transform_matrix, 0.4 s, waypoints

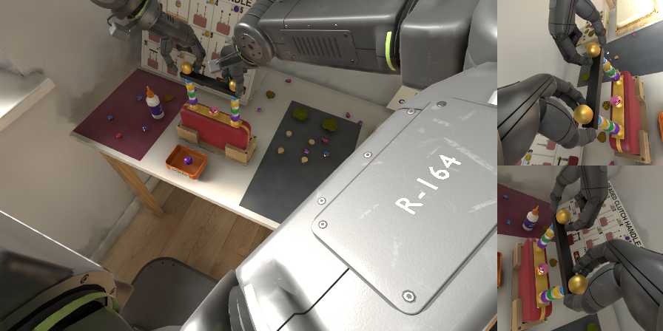R 527 -31 256, -1 -2 -100, 66 75 -2, 32, tips 12 17 104, 20 61 105, 6 62 105, -8 35 52, -18 34 46. L 529 92 255, -1 1 -100, -60 80 1, 32, tips 12 -18 104, 20 -64 105, 5 -62 105, -9 -35 50, -18 -33 46. Base. Camera 149 -220 644, 47 17 -87, 41 -91 4
right matrix: -0.750 0.662 -0.006 0.527 0.662 0.750 -0.019 -0.031 -0.008 -0.018 -1.000 0.256; gripper: 0.032; thumb: 0.012 0.017 0.104; index: 0.020 0.061 0.105; middle: 0.006 0.062 0.105; ring: -0.008 0.035 0.052; little: -0.018 0.034 0.046
left matrix: -0.801 -0.599 -0.006 0.529 -0.599 0.801 0.013 0.092 -0.003 0.014 -1.000 0.255; gripper: 0.032; thumb: 0.012 -0.018 0.104; index: 0.020 -0.064 0.105; middle: 0.005 -0.062 0.105; ring: -0.009 -0.035 0.050; little: -0.018 -0.033 0.046
base: 0.000 0.000 0.000

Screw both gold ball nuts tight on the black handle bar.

right matrix: -0.990 -0.139 0.001 0.531 -0.139 0.990 -0.010 -0.031 0.000 -0.010 -1.000 0.257; gripper: 0.033; index: 0.020 0.062 0.105; ring: -0.008 0.035 0.054; little: -0.017 0.033 0.049
left matrix: -0.067 -0.998 -0.005 0.529 -0.998 0.067 0.003 0.089 -0.002 0.005 -1.000 0.256; gripper: 0.033; thumb: 0.012 -0.017 0.104; index: 0.020 -0.063 0.105; ring: -0.009 -0.034 0.054; little: -0.017 -0.032 0.048
